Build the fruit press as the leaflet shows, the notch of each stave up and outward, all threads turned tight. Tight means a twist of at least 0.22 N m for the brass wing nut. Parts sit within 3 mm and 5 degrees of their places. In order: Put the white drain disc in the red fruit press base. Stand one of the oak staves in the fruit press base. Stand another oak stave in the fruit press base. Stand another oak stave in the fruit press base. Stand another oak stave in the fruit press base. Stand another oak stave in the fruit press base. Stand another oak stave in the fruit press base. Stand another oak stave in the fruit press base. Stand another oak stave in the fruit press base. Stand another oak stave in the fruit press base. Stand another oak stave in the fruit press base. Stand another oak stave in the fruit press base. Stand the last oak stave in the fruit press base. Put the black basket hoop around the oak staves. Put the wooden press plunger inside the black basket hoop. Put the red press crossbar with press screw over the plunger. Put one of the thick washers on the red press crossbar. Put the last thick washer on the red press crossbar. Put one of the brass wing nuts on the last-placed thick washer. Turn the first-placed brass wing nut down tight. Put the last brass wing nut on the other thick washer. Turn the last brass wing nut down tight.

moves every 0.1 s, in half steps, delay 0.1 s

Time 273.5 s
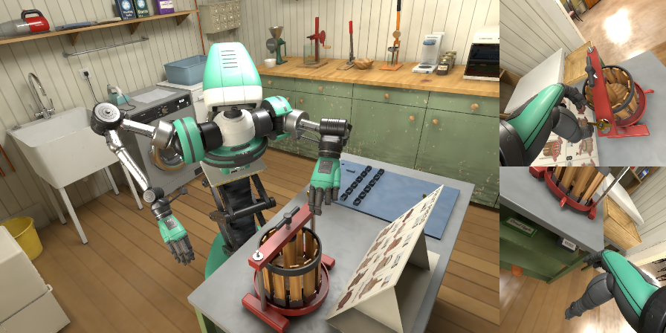C530 R423694448500600500562500421096t515488623i521605625m504606625r488607622l472604602e362588509 L536637422499600501536499593042t515483624i523425625m506425625r490460566l479461559e573625515

L474500488500460498500
L472500500500462500500t501497500
L478500510500462500500t502496500
L488500516500460498500
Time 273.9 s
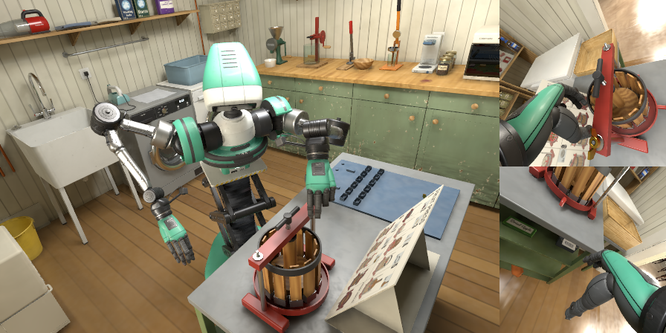C530 R423694448500600500562500421096t515488623i521605625m504606625r488607622l472604602e362588509 L531637420499600500508500600041t513481624i523425625m506425625r490460566l479461559e570623513

L494500526500462498500t504499500
L498500536500466500500t504501501
L508502538500478500500e522496520
L516502534t502504501
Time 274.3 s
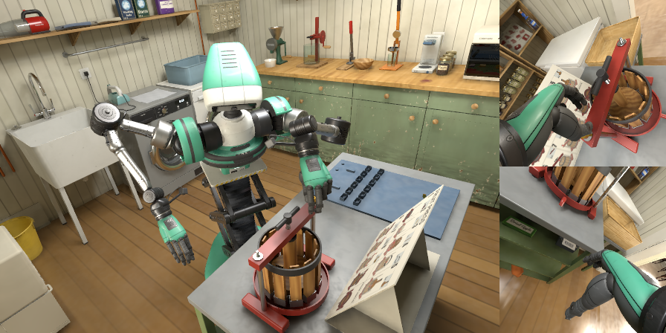C530 R422694448500600500562500421096t515488623i521605625m504606625r488607622l472604602e362588509 L531636426500600500482500598036t516476624i523425625m506425625r490460566l479461559e571623513

L528502526t500505500
L534502514t498506500
L538500500
L536498486t495503500
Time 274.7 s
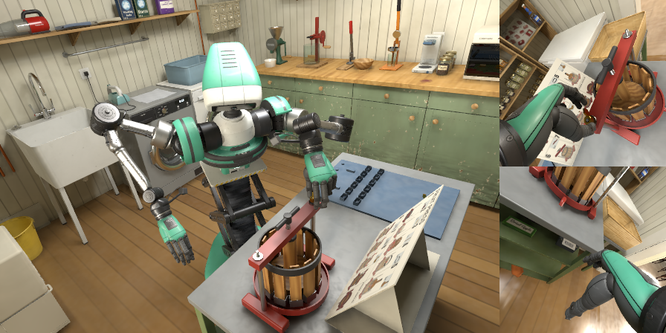C530 R422694448500600500562500421096t515488623i521605625m504606625r488607622l472604602e362588509 L536637430500600500481500598041t520482625i523425625m506425625r490460566l479461559e576623518

L530500474t493500500
L518500466t493497500
L502500464t494495499
L488498466t497493499
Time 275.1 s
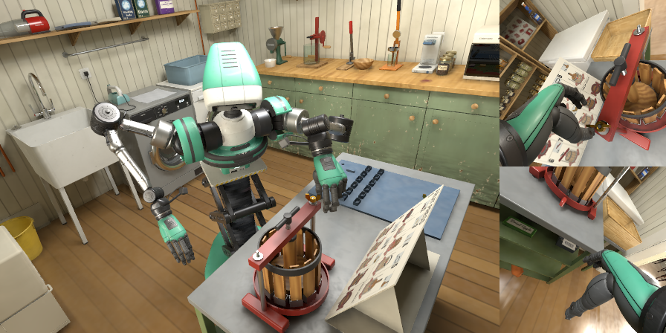C530 R423694448500600500562500421096t515488623i521605625m504606625r488607622l472604602e362588509 L541637424500600501481499598046t513487625i523425625m506425625r490460566l479461559e575623517

L474498474t500493499
L466500484t502493500
L464500498t504494500
L466500512t505496500
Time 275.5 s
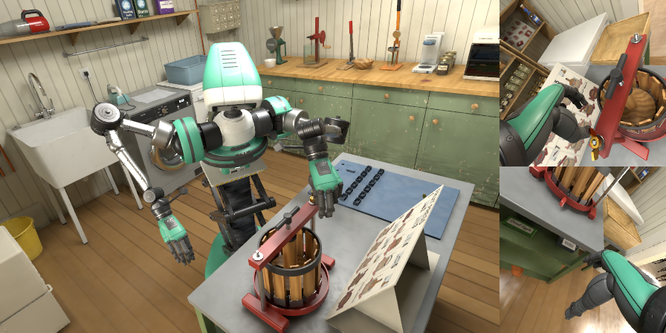C530 R423694448500600500562500421096t515488623i521605625m504606625r488607622l472604602e362588509 L535637420500600500481500598039t510479624i523425625m506425625r490460566l479461559e569622512

L472500524t505498500
L482502532t506501500
L496502536t505503501
L508502536t504505501
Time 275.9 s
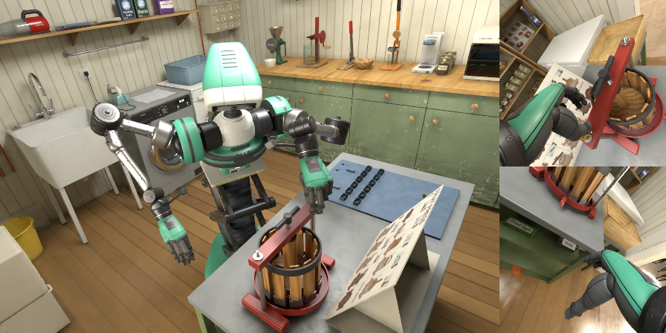C530 R422694448500600500562500421096t515488623i521605625m504606625r488607622l472604602e362588509 L531637426500600500481500598034t516475624i523425625m506425625r490460566l479461559e572623514

L522502528t502506501e526500524
L532500520t500506501
L538498508t498506500
L538500494t495504500
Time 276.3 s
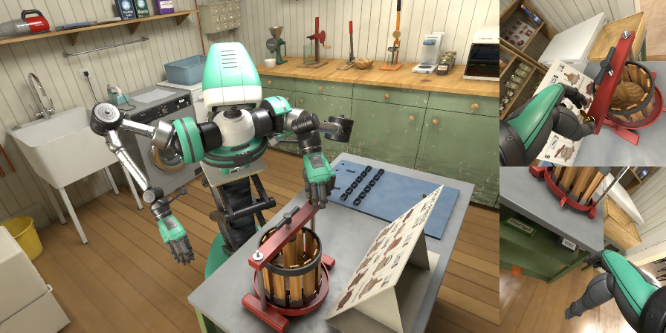C530 R422694448500600500562500421096t515488623i521605625m504606625r488607622l472604602e362588509 L536637430500600500481500598041t521481625i523425625m506425625r490460566l479461559e576623518

L534500478t494502500
L526500470t493499500
L512498464t493496499
L496498464t495494499
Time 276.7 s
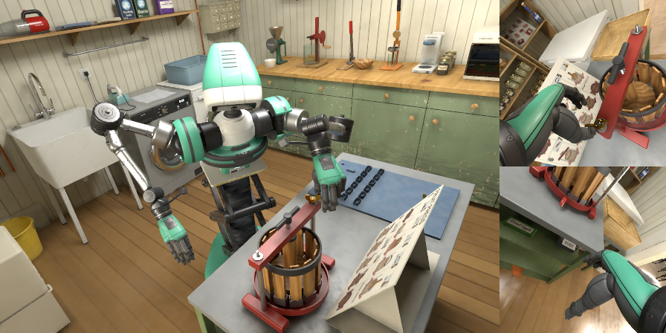C530 R423694448500600500562500421096t515488623i521605625m504606625r488607622l472604602e362588509 L541637424500600501481499598046t514487625i523425625m506425625r490460566l479461559e574623517

L480498470t498493499
L470500478t500493500
L466500490t502494500
L464500504t504495500
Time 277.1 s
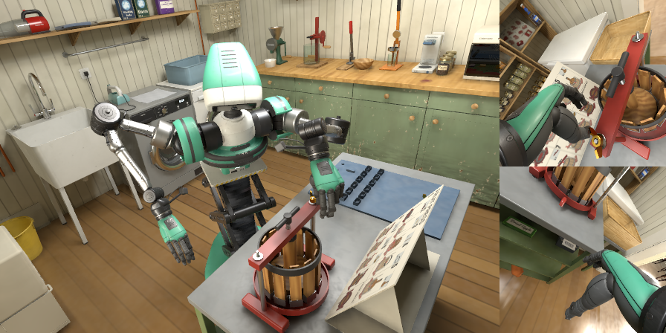C530 R423694448500600500562500421096t515488623i521605625m504606625r488607622l472604602e362588509 L536637420500600500481500598040t510481624i523425625m506425625r490460566l479461559e570622512

L468500518t505497500
L474502528t506499500
L488502534t506501500
L502502538t505503501
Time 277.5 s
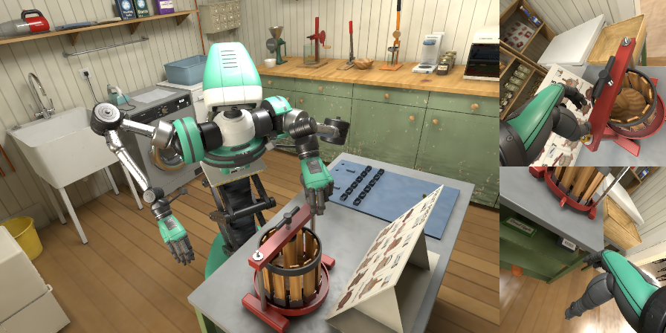C530 R422694448500600500562500421096t515488623i521605625m504606625r488607622l472604602e362588509 L531637425500600500481500598035t514475623i523425625m506425625r490460566l479461559e571623513

L516502534t504505501e526500522
L528500526t502506501
L536500512t499506501
L538500500t496506500
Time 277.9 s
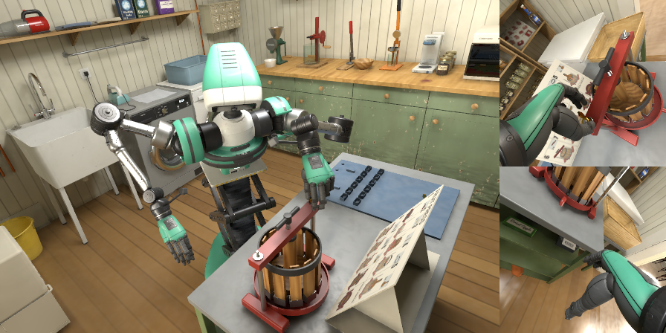C530 R422694448500600500562500421096t515488623i521605625m504606625r488607622l472604602e363587509 L534637430500600500481500598038t521479624i523425625m506425625r490460566l479461559e575623517

L536500486t494503500
L530500474t493500500
L518500466t492497500
L506498464t493495499
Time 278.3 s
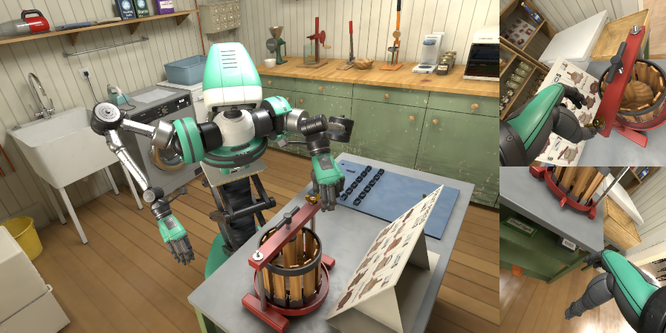C530 R422694448500600500562500421096t515488623i521605625m504606625r488607622l472604602e363587509 L540638426500600501481499598047t517487625i523425625m506425625r490460566l479461559e576623518

L490498466t496493499
L476498472t499492499
L466500486t502493500
L464500498t503494500
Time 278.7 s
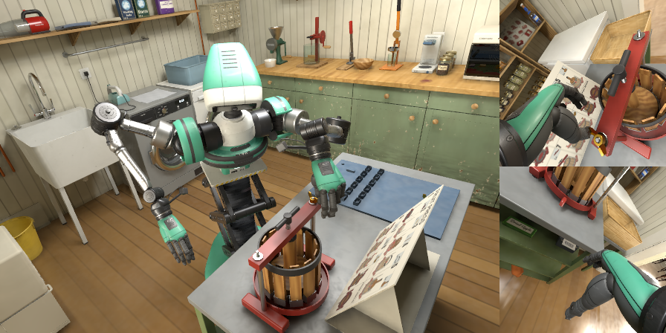C530 R423694448500600500562500421096t515488623i521605625m504606625r488607622l472604602e363587509 L538637420500600501481499598042t510482624i523425625m506425625r490460566l479461559e571622513

L466500512t505495500
L470502522t505497500
L480502532t506500500
L494502536t506503501e520500518
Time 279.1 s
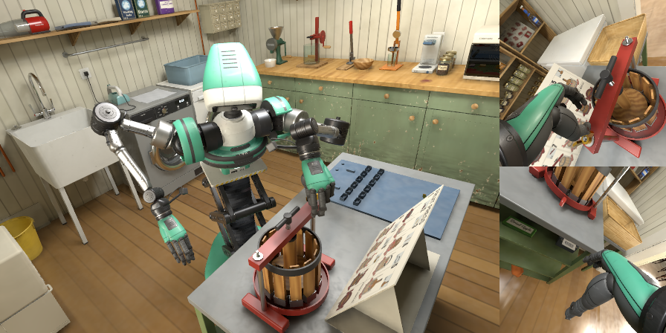C530 R423694448500600500562500421096t515488623i521605625m504606625r488607622l472604602e363587509 L531637423500600500481500598034t512475623i523425625m506425625r490460566l479461559e570622512

L510502536t505505501
L522502530t503507501
L530502520t500507501
L536500508t497507500
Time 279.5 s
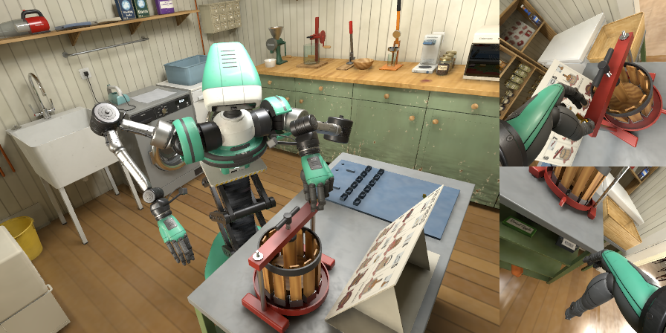C530 R422694448500600500562500421096t515488623i521605625m504606625r488607622l472604602e362588509 L534638430500600500481500598039t521479624i523425625m506425625r490460566l479461559e575623517

L538500494t495505500
L534500480t493502500
L524498470t493499500
L512498464t493496499
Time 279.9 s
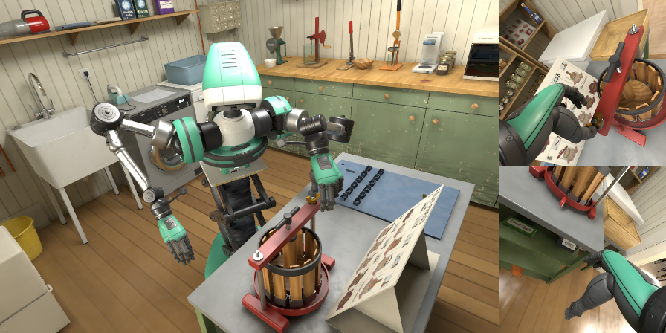C530 R422694448500600500562500421096t515488623i521605625m504606625r488607622l472604602e362588509 L540638426500600501481499598047t517487625i523425625m506425625r490460566l479461559e576624518

L494500468t495494499
L482500474t498493499
L484496486t500492500
L494490494t503492500
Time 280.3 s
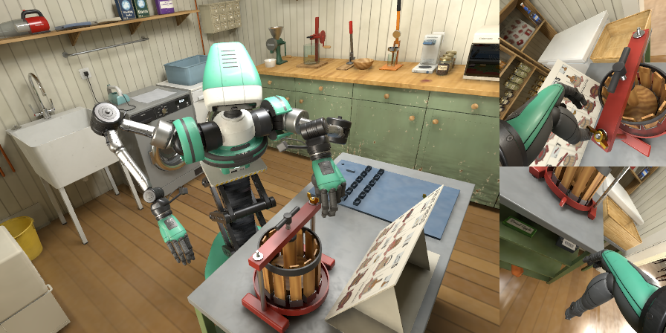C530 R423694448500600500562500421096t515488623i521605625m504606625r488607622l472604602e362588509 L538638421500600501481499598045t510485624i523425625m506425625r490460566l479461559e572623514

L498480498t504492500
L498468500t505495500i500502500m500502500
L494464508t505494500i500505500m500505500
L492466522
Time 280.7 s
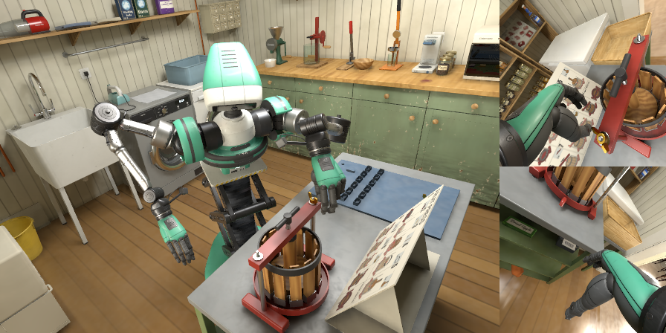C530 R423694448500600500562500421096t515488623i521605625m504606625r488607622l472604602e362588509 L538632421500600500481500598035t512477624i523427625m506427625r490460566l479461559e571620513

L489480548t503497500i500505500m500505500e522492520
L487492566t501497500i500501500m500501500e532500528
L491500548t501486497i499507499m500506498r500500498l500500498e524504522
L496502518t500499500i500501500m500501500r500500499l500500501
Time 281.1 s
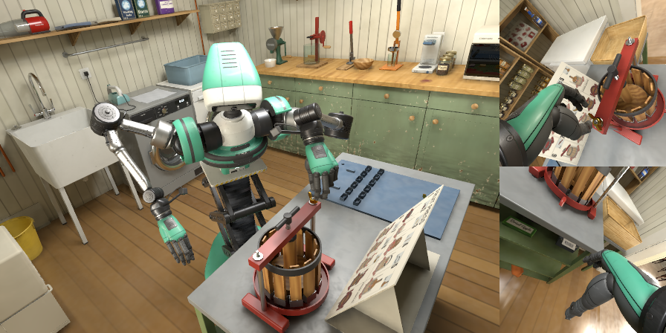C530 R422694448500600500562500421096t515488623i521605625m504606625r488607622l472604602e363588509 L536630432500600499481501598024t515471624i523432625m506432625r490460566l479461559e576620518

Lt501492498i500506499m500506499r500500498l500500499
Lt500507501i501498500m500498501r500500501l500500501
Lm500498501
Lt499506502i500497501
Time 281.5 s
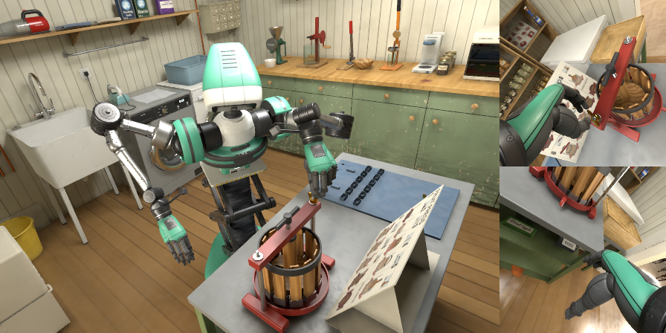C530 R422694448500600500562500421096t515488623i521605625m504606625r488607622l472604602e363587509 L535630432500600500481500598020t516470623i524435625m506434625r490460565l478461559e576620518

hold
hold
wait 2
L500500502500468500500
L498500504500436500500
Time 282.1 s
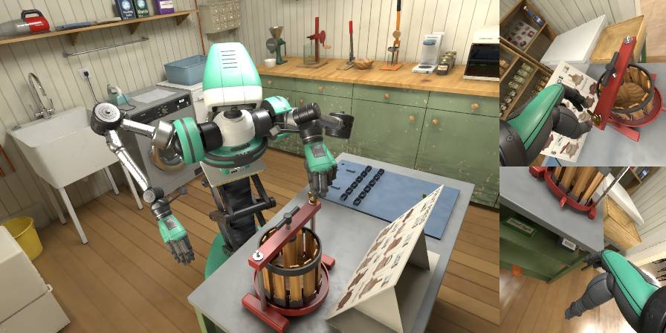C530 R423694448500600500562500421096t515488623i521605625m504606625r488607622l472604602e363587509 L536630432500600500478500598026t515474625i523433626m507433625r490460566l478461560e575619517

L496498506500422500500
L494498504500420498500e460456474
L496498504500420498500e456432481
L498496506500422500500e452422487
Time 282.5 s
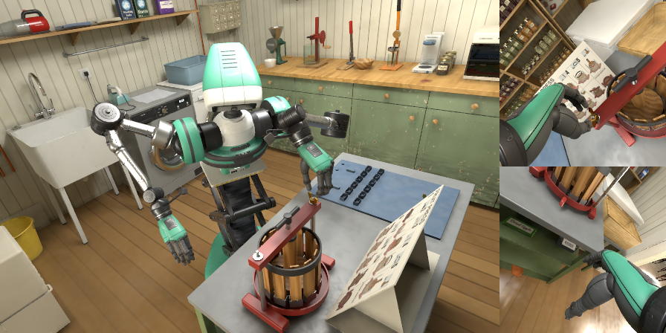C530 R422694448500600500562500421096t515488623i521605625m504606625r488607622l472604602e363587509 L535630433500600500429500571026t515474625i523433626m506433625r490460566l478461560e567610512

L498500506500432500500e454440489
L498506504500448500500e462458488
L500524500500472500500e482480496
R500498500e496502502 L502534500t500497500i500503500m500503500e498488504
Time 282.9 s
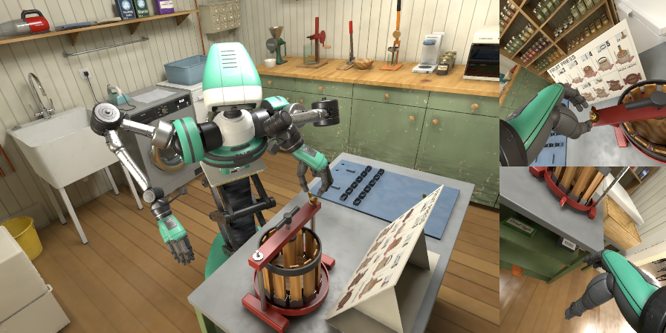C530 R422694448500600500562500421096t515488623i521605625m504606625r488607622l472604602e362588509 L534631434500600500407500536026t515474625i523433626m506433625r490460566l478461560e560602510

Re502498500 L502532500500504500500t500494499i500502500m500502500e506494506
L500516500500512500500t501488497i500505499m500505498r500500498l501500498e510490512
L502506500500534500500t500499500i500502500m500502500r500500501l501500500e526486524
L502502500500556500500r500500501
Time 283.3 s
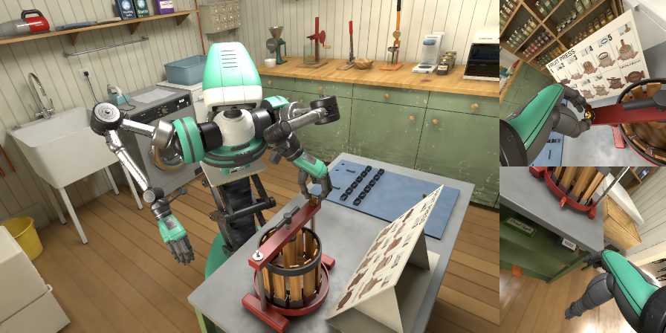C530 R422694448500600500562500421096t515488623i521605625m504606625r488607622l472604602e363587509 L534637433500600500408500538017t515468624i523436625m506436624r490460565l479461559e562599513

L504500498500568500500t500503501r500500501l500500501
L504502498500570500500
L504500498500570500500t498501500
L502500498500570500500
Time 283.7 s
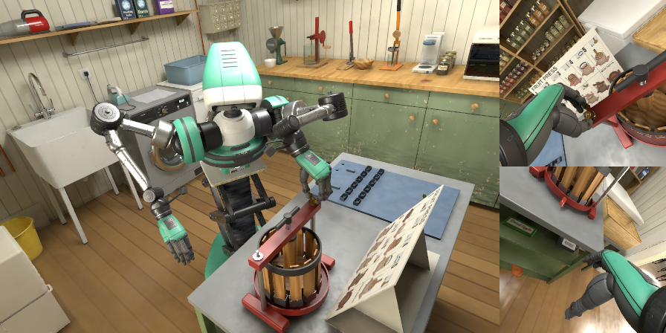C530 R422694448500600500562500421096t515488623i521605625m504606625r488607622l472604602e362587509 L535637433500600500432500573020t517471625i523436626m507436625r490460566l479461560e570600519

L502502498500570502500t496499500i501500500
L502502498498570502500t495499499
L502502498498570502500t494498499
L502502496500570500500t493498499i501501499
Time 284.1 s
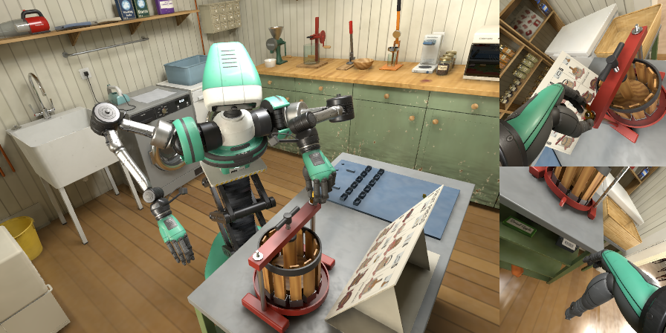C530 R422694448500600500562500421096t515488623i521605625m504606625r488607622l472604602e362587509 L535637433500600500476500597021t519472625i523436626m507436625r490460566l479461560e579606525

L504500496500570500500t492497499e514522510
L504500496500570500500t490497499
L502502496500570502500t487496499i501502500
L502500494500568502500t488496499i501501500
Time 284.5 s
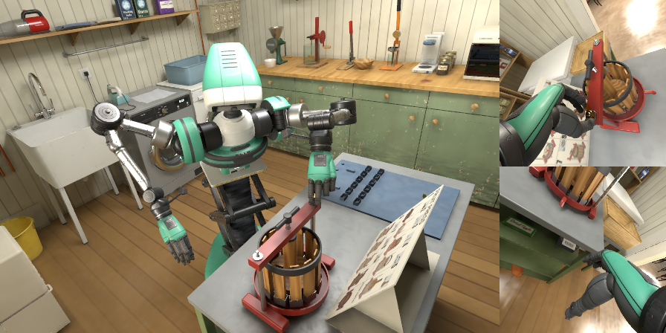C530 R422694448500600500562500421096t515488623i521605625m504606625r488607622l472604602e363587509 L536637432501600500526499597022t523472625i523435625m507436625r490460566l479461560e582611527

L502500496498552502500t491493498i500503499m500502499r500500499l500500499
L502502496498532500500t491488497i500505498m500504498r500500497l500500497
L502502498500516500500t489489498i501505499l501500497
Lt488487497i501506499m500503499r500500497
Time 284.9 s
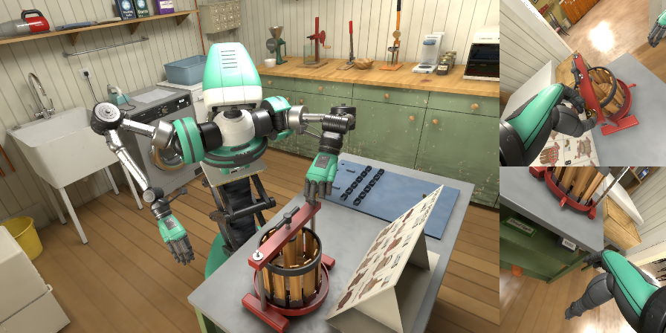C530 R422694448500600500562500421096t515488623i521605625m504606625r488607622l472604602e363587509 L536637431500600499558500581020t528472624i522434625m506438624r490460565l479461558e580615524

Lt488486496i501507498m499503499r500500497l501499498
Lt488488497i501507498m500502500r500500497l501500498
Lt488490497i501506498m500500501r500500497l500500498
Lt487491498i501506499m500498501r500500497l500500498
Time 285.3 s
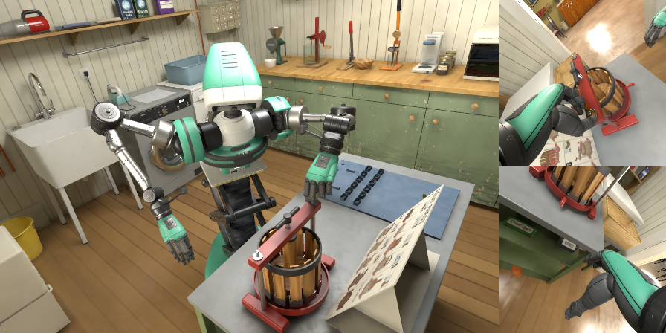C530 R422694448500600500562500421096t515488623i521605625m504606625r488607622l472604602e363587509 L536637432500600499559500580017t529470624i522434625m506442623r490460561l479460555e580615524

L500500498502500500500t491492498i501505499
L500500500502480500500t491494499i501504499m500498500r500499500l501500500
L500500502502458502500t490499500i501501500m500495501r500500502l500500503e508484514
L498498502500448502500t491504500i501498500m500492501r500499505l500501503
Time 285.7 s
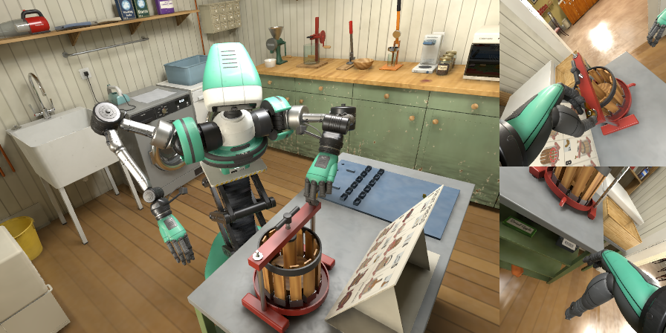C530 R422694448500600500562500421096t515488623i521605625m504606625r488607622l472604602e363587509 L536637432500600500551500586019t527471624i522434625m506440624r490460559l479460554e581614526

L498492502500448500500t491504500i501498500
L498472502500468500500t490503500i501498500r500500504l500500502
L502456502500488500500t490503500i501498500m500497500l500500502
L520464506t492502500m500498500e500480508
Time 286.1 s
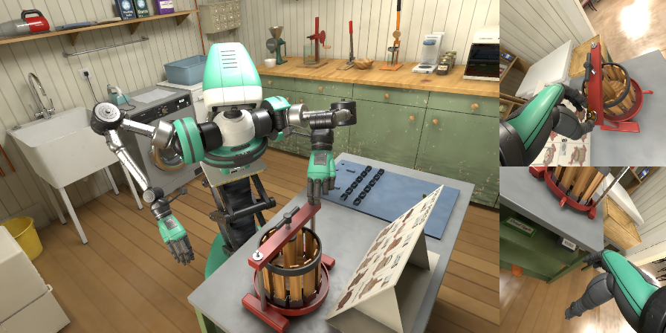C530 R422694448500600500562500421096t515488623i521605625m504606625r488607622l472604602e363587509 L535635432500600500524500597028t518475624i524432625m506432625r490459564l479461557e581611527

L540482512t498501500i500499500l500500502
L570498519t502500500
L598510525500498500500t503499500
L616518531498488502500
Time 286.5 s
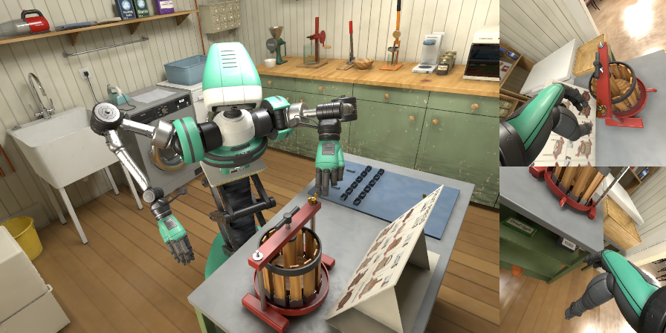C530 R422694448500600500562500421096t515488623i521605625m504606625r488607622l472604602e362587509 L544630434500600500523500597031t512477624i524431625m506430625r491460565l478461559e584609531

L620522535496474502500e539518572
L617532541494456500500
L613540545494442498500t501500500
L607554549496432498500
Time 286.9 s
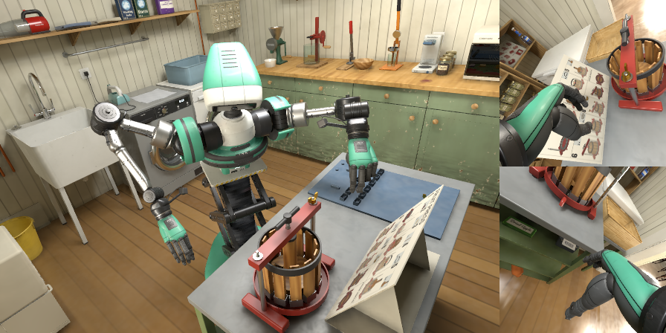C530 R422694448500600500562500421096t515488623i521605625m504606625r488607622l472604602e362587509 L569635441499600496504504600030t514476624i524431625m506430625r491460565l478461559e592614545

L601560549496426498500
L595568553498420498500
L591572555500416498500e506512534
L589572557500414500500
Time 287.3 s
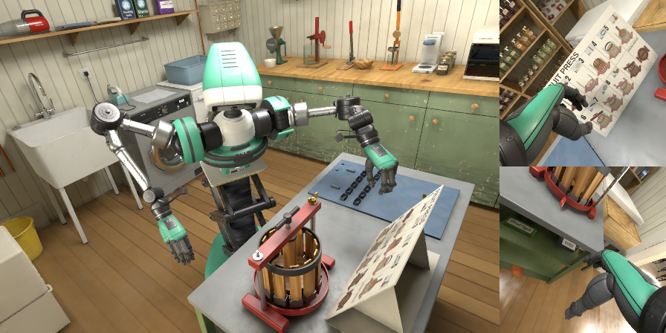C530 R422694448500600500562500421096t515488623i521605625m504606625r488607622l472604602e362587509 L591648451503600494452507588030t515476624i524431625m506430625r491460565l478461559e596619558

L591566557502412500500
L595564559504410500500
L599558559504410502500
L601554561502412504500e498508482
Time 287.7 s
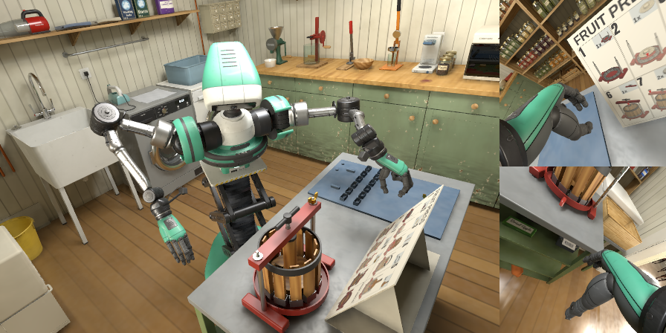C530 R422694448500600500562500421096t515488623i521605625m504606625r488607622l472604602e362588508 L614664465505600497406506534030t515476624i524431625m506430625r491460565l478461559e597623561

L603546561502414504500e498506476
L603538563502418504500e498508470
L605538563500422504500e496512468
L607534561498428504500e494510464
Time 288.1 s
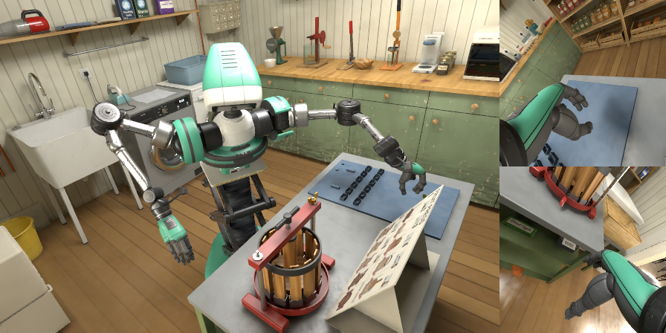C530 R422694448500600500562500421096t515488623i521605625m504606625r488607622l472604602e363587509 L633673477503600500402503480030t515476624i524431625m506430625r491460565l478461559e596624557

L603534563498434502500e491512456
L591536557500446502500e487516454
L573534543500460500500
L540532524500478500500
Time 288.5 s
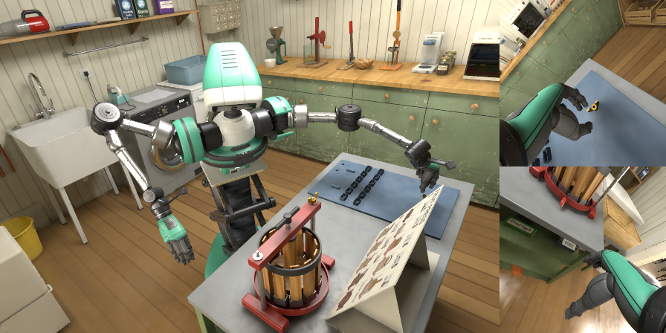C530 R422694448500600500562500421096t515488623i521605625m504606625r488607622l472604602e362587509 L655680490500600500423500436030t515476624i524431625m506430625r491460565l478461559e594626549

L514526506
L502514498
L498506498
hold
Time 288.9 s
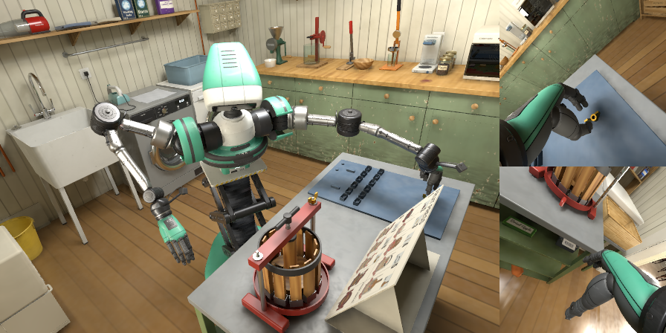C530 R422694448500600500562500421096t515488623i521605625m504606625r488607622l472604602e362587509 L661686493500600500430500429030t515476624i524431625m506430625r491460565l478461559e593629545

hold
hold
L500520498500510500500
L502540496502518500500
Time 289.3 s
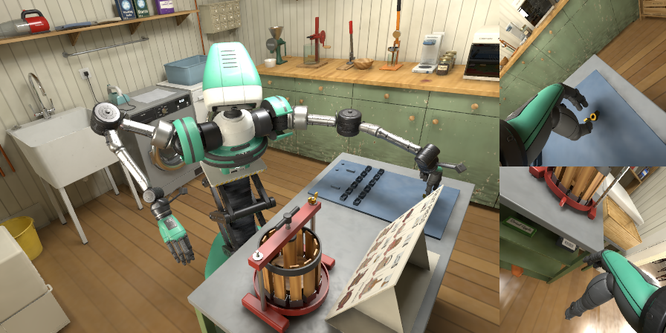C530 R422694448500600500562500421096t515488623i521605625m504606625r488607622l472604602e362587509 L660688492500600500428500431030t515476624i524431625m506430625r491460565l478461559e593630545

L502544498
L502534500500504498500t500497500i500503500m500502500
L500518500t500495500i500505500m500505500
Lt500495500i500505500
